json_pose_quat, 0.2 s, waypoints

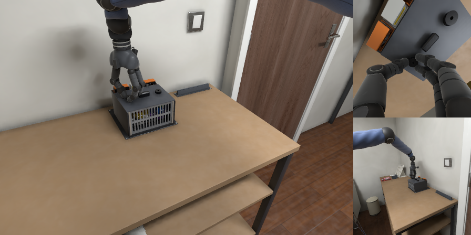R 955 12 945, -4 -3 -100, -83 -56 5, 14, tips 0 -19 176, 15 17 177, -15 17 177. Base. Camera 187 274 1388, 70 -44 -56, -51 -86 4
{"arm": {"position": [0.955, 0.012, 0.945], "rotation": [0.021, 0.882, -0.471, -0.011], "gripper": 0.014, "thumb": [0.000, -0.019, 0.176], "index": [0.015, 0.017, 0.177], "middle": [-0.015, 0.017, 0.177]}, "base": [0.000, 0.000, 0.000]}

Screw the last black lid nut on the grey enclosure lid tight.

{"arm": {"position": [0.955, 0.010, 0.944], "rotation": [0.013, 0.612, -0.790, -0.024], "gripper": 0.000, "thumb": [0.000, -0.007, 0.171], "index": [0.015, 0.009, 0.174], "middle": [-0.015, 0.009, 0.174]}, "base": [0.000, 0.000, -0.001]}
